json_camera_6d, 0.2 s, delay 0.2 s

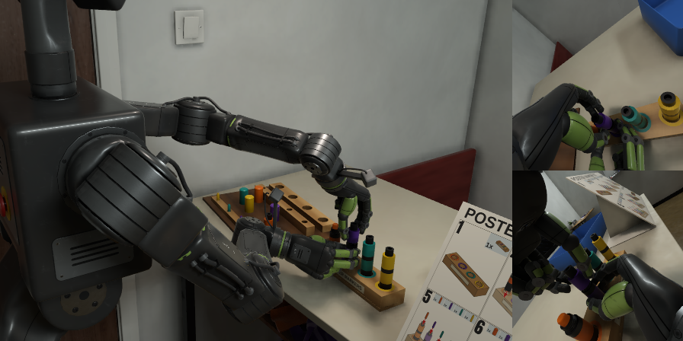R 202 177 1181, 83 10 55, 49 32 -81, 17, tips 16 30 124, 24 62 125, 6 62 125, -10 43 56, -22 41 51. L 206 129 1168, -1 94 35, -71 24 -66, 32, tips 15 -23 124, 23 -70 125, 6 -70 125, -10 -40 66, -21 -39 60. Base. Camera 1405, 2 -93 -36
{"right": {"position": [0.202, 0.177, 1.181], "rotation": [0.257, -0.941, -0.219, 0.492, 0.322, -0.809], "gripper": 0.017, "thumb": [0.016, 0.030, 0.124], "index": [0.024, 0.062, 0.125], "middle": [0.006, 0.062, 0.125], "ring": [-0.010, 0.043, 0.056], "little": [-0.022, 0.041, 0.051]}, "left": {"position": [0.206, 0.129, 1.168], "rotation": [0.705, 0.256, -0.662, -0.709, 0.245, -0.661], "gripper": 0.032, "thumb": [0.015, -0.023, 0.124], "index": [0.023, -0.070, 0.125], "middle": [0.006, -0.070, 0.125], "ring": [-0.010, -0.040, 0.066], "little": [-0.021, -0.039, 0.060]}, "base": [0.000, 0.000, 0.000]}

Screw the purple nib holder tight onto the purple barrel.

{"right": {"position": [0.202, 0.177, 1.180], "rotation": [0.257, -0.941, -0.219, 0.492, 0.323, -0.809], "gripper": 0.003, "thumb": [0.020, 0.060, 0.112], "index": [0.022, 0.049, 0.120], "middle": [0.005, 0.048, 0.119], "ring": [-0.011, 0.044, 0.055], "little": [-0.021, 0.041, 0.051]}, "left": {"position": [0.207, 0.130, 1.165], "rotation": [0.986, 0.071, -0.151, -0.167, 0.352, -0.921], "gripper": 0.019, "thumb": [0.015, -0.031, 0.124], "index": [0.023, -0.063, 0.125], "middle": [0.006, -0.062, 0.125], "ring": [-0.010, -0.040, 0.066], "little": [-0.021, -0.039, 0.060]}, "base": [0.000, 0.000, 0.000]}
